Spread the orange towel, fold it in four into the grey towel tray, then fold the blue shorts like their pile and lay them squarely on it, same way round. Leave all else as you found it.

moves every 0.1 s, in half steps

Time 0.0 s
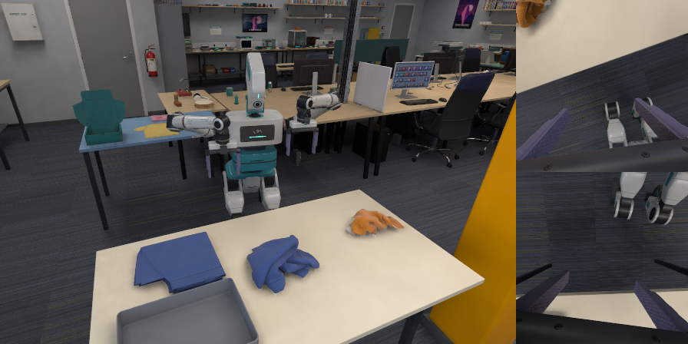C527 R460674578500600500598500520128e398620618 L558659611500600500402500480128e606603667

hold
B503500506
B512500521
B521501538
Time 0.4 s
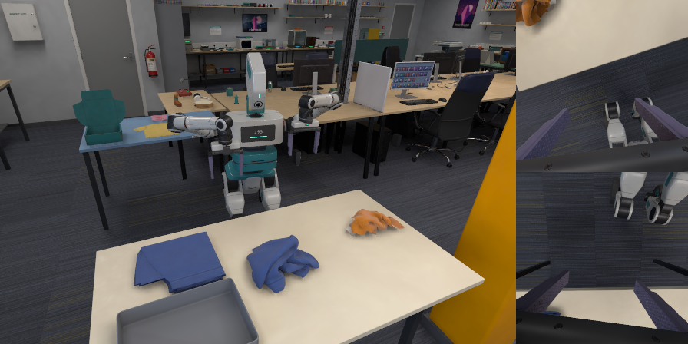C527 R464674576500600500597500523128e400620613 L560658611500600500403500477128e608603668

R504502497 L504502497 B528501550
R504500499 B529501552
B524501543
B515501527
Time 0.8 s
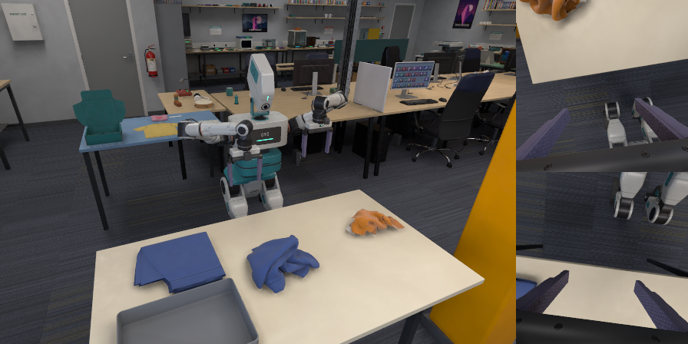C527 R488674560500600500592500538128e418620589 L578659610500600500408500462128e615603674

B507500510
R496500501 B508500500
B518500498
R500502498 B531500499
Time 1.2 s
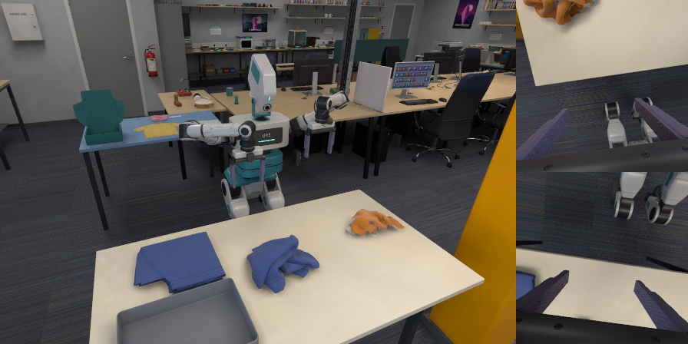C527 R490674556500600500592500539128e421620583 L579658607500600500408500461128e617603671

L501504496 B542500500
B550500501
B557500501
B561500501
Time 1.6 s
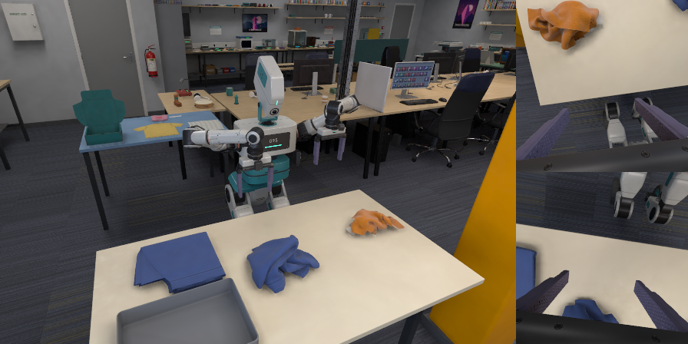C527 R499674536500600500592500539128e430620563 L588659587500600500408500461128e625603651

B564500501
B564500500
B562500500
B558500501
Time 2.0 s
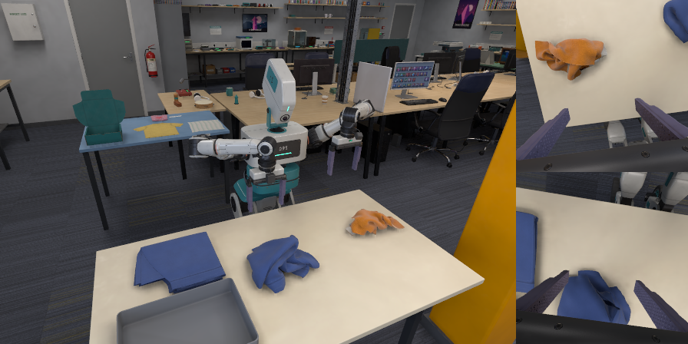C527 R511674507500600500592500539128e441620537 L600659558500600500408500461128e636603625

B552500501
B544500500
B534500500
B523500500
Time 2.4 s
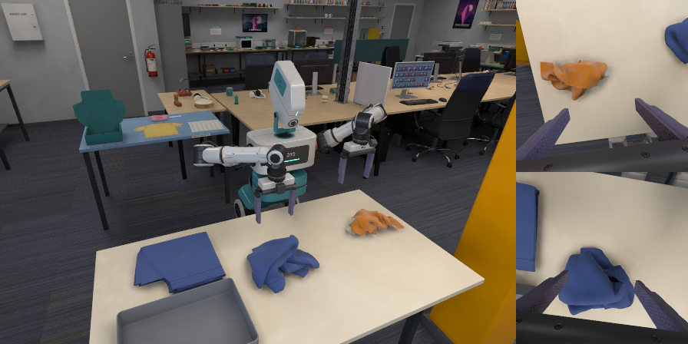C527 R518675490500600500592500539128e449620518 L607659541500600500408500461128e644603607

B512500500
hold
hold
hold
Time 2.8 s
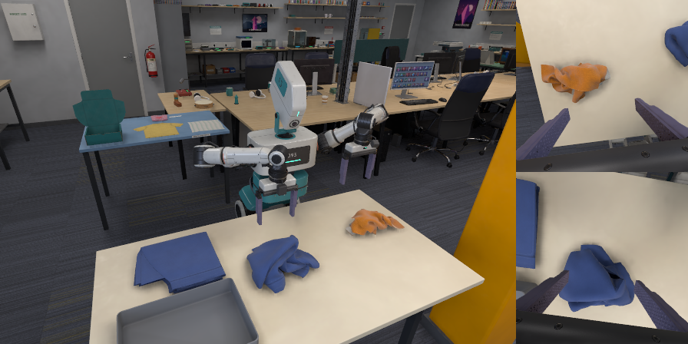C527 R519674489500600500592500539128e450620515 L608659540500600500408500461128e645603604

hold
hold
R510502508501500496497 L510504500500500500497
R522504516504500491489 L524508499500500500491
R536508525505500487500 L540512498
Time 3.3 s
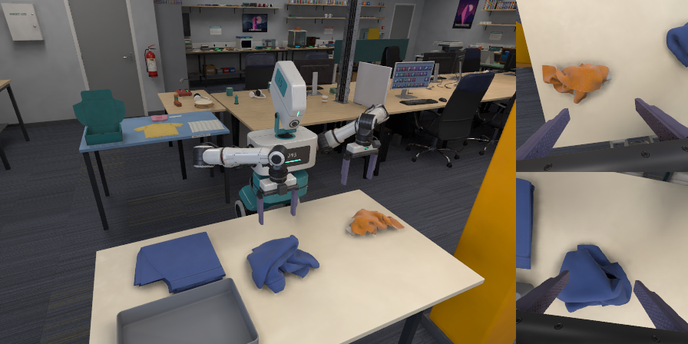C527 R521675490503600501592497539117e450620515 L611660539500600500408500461120e646605605

R548510533509500482490 L551516498500500500491
R559512541510500478500 L561522498
R566516546511500475490 L567526497500500500492
R568518545511500473500e497516495 L569528496e517520515
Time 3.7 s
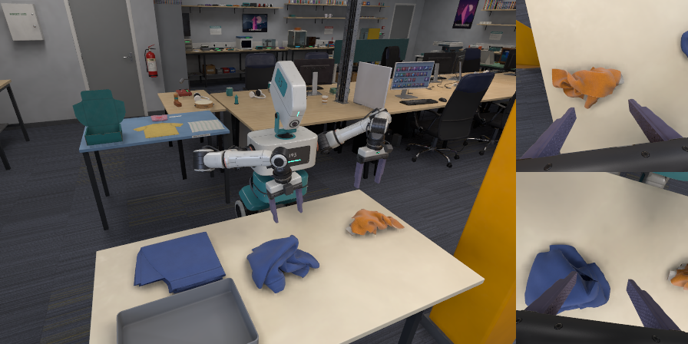C527 R532677498516598507591482538098e450624513 L622663539500600500408500461103e651610607

R568516543511502473490e497516495 L564528495500502498493
R568516543511502473500e498520492 L560526496
R570518543513500473491e500522492 L560530496500500500492
R569520539511500473500 L558532496
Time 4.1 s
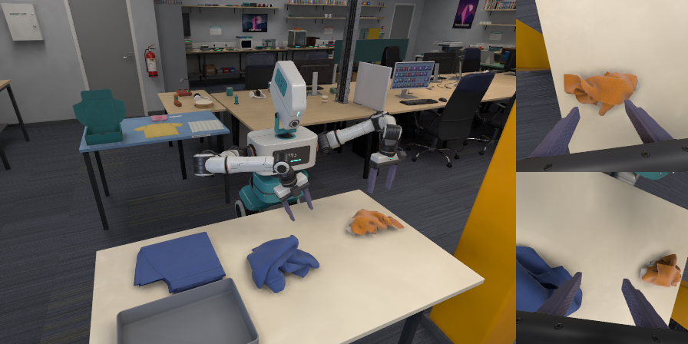C527 R549682509538591516584459535078e450628512 L637671538499600500408499462088e655614610

R569520537511504473493 L555530497500500498494
R571520537509506472500 L552530495
R570522535507510472493 L550532496500500500493
R570524533507512474500 L548536496500500500500
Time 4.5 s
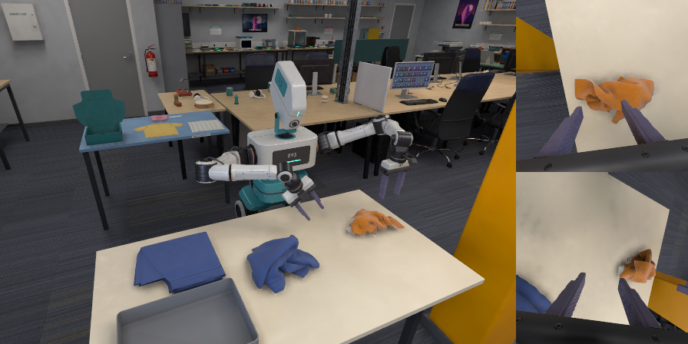C527 R565686517556581519576441528064e452634509 L649678537499600500408499462075e657619611

R570526533507510474494e518518490 L546536497500500498494
R570526533507510474500 L544536497
R570526531507512474493 L544536497500500500494
R571528528507512474500 L542538496
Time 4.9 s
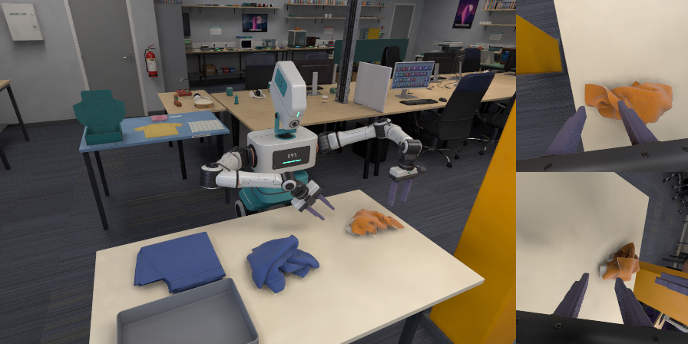C527 R579691523570569518566428519051e457638507 L658685536500600500408500462063e659624611

R569530529507510474495 L540540496500500498495e504512499
R562528526507510476500 L534536497e504510499
R551524522506508478500 L526530497e504510497
R540520516503506485500 L518524496
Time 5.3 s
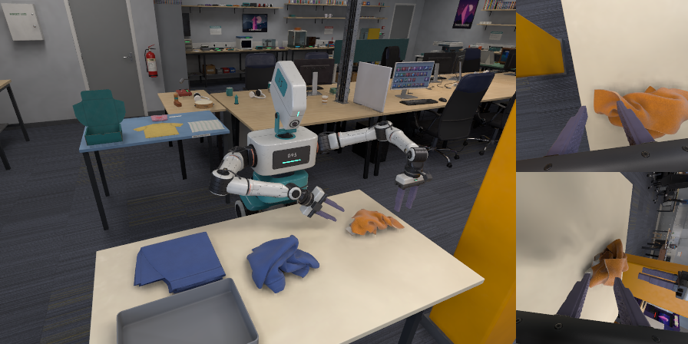C527 R594698530584553516552415510046e466644504 L667694535500600500408500462058e660627610

R528514509502506489500 L512516498
R515506503501504494500 L508506498
R504502499500502498497 L502502500500500500497
L500500500500500500497
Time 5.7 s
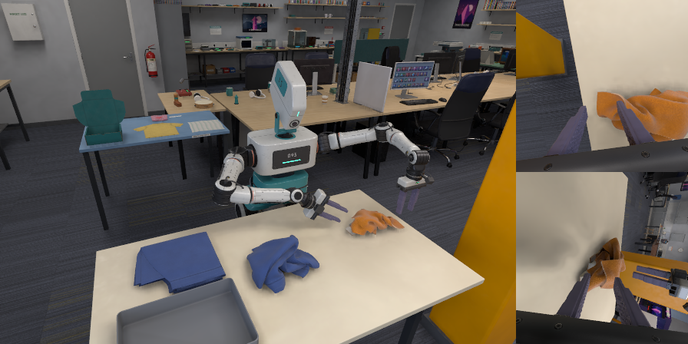C527 R598700531586548514548412508046e468653503 L669696535500600500407500462058e660628609

hold
hold
hold
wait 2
R503502504 L500504500
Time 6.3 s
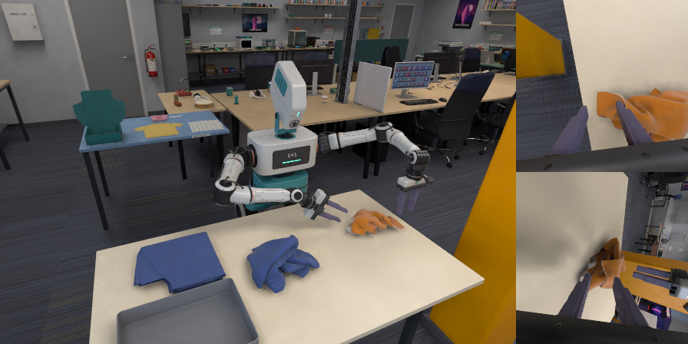C527 R598700531587548514548412508043e468653503 L669696535500600500407500462055e660628609

R507506507500500500503 L498506500
R512510510 L498512500
R517514513 L500516500500500500497
R521514514 L500518500
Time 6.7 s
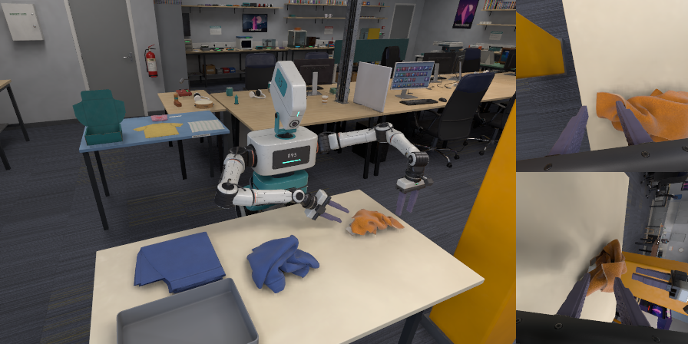C527 R600701533586548514548412508046e471657503 L668698535500600500408500462055e661628609

R526514515 L498520500498500500495
R526514515 L498522500
R528512515 L498522502
R527508513502498500500 L498522500
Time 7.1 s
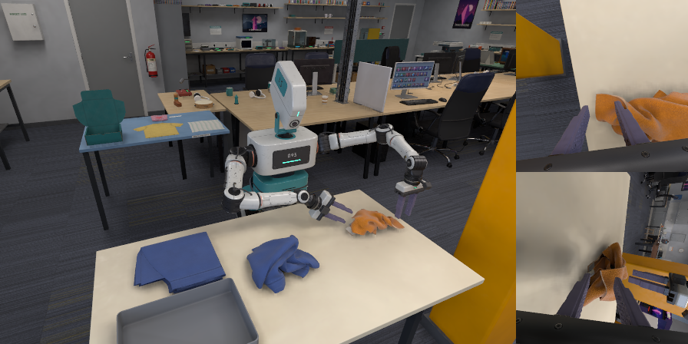C527 R606704536586548514548412508046e478662503 L668702535500600500408500462050e661630610

R529508512 L500522500500498500497
R531506512 L500524500
R531504510 L500524500
R530500508 L500524500
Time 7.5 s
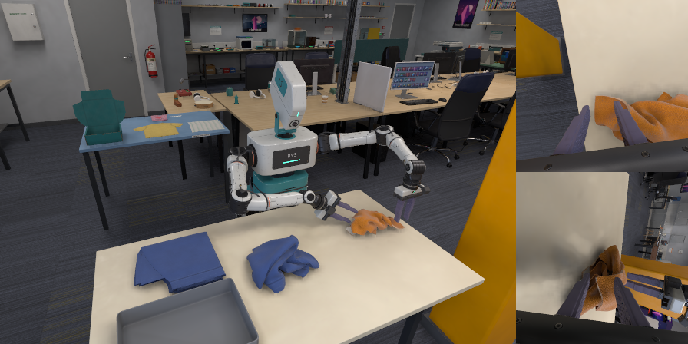C527 R613706539586548515548412508046e485664504 L668708535500600500408500461047e662632610

R528496507e529502504 L500524500
R524490505e527490503 L500520500
R519486502 L500516500
R515486501 L500512500
